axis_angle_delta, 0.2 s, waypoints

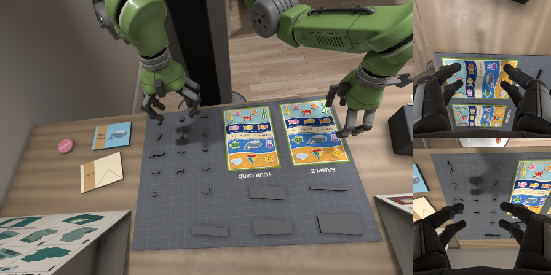R 402 -19 959, 12 0 -99, -1 100 0, 62, tips 18 -39 140, 18 39 140, -18 39 140, -18 -39 140. L 422 402 880, 0 0 -100, 100 0 0, 76, tips 18 46 147, 18 -46 147, -18 -46 147, -18 46 147. Base. Camera 730 114 1415, -47 -11 -88, 3 99 -15

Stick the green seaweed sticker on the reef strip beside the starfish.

done
